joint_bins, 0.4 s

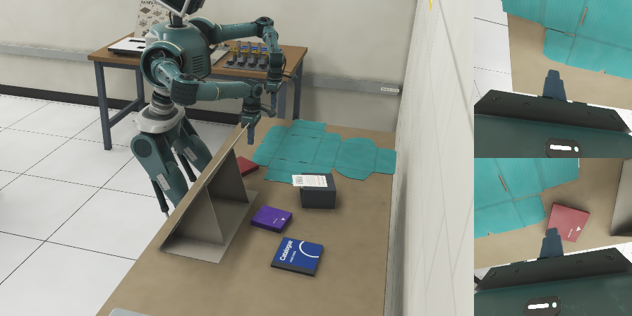R joints 96 59 -106 118 -92 79 -119, 397 -244 911, -1 0 -100, -5 -100 0, 0. L joints 95 39 -106 112 89 -77 69, 412 138 909, -1 0 -100, -5 -100 0, 0. Torso joints 393. Base. Camera 775 -1970 1757, -21 86 -46, 97 25 1

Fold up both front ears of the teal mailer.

128 128 128 128 128 128 128 1 128 128 128 128 128 128 128 1 128 162 144 127
